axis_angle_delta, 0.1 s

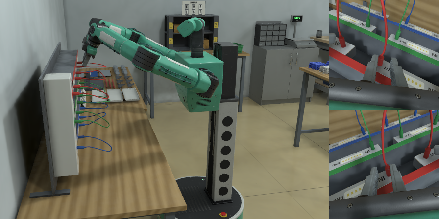R 686 -130 433, 39 33 -86, -2 94 35, 24. L 687 11 433, 41 -34 -85, 0 93 -37, 24. Base. Camera 622 1911 822, -18 -92 -33, -98 19 0

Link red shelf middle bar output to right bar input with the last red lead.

right position: -3.3 -2.4 1.0; rotation: -1.00 -0.04 0.00 3.0
left position: -3.5 2.7 1.2; rotation: 1.00 -0.08 0.00 3.2
base: 0.0 0.0 0.0
